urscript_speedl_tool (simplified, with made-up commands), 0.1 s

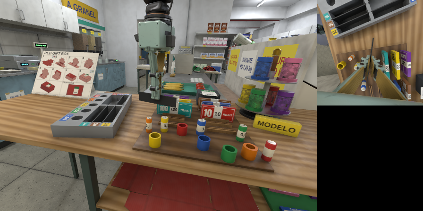R -3 148 542, 1 100 0, 47 0 88, 3. Camera 275, 1 34 94, 100 -4 0

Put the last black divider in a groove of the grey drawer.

speedl(in_tool([0.183, 0.003, -0.003, 0.01, 0.00, 0.71]), a=5)
rq_move(255)
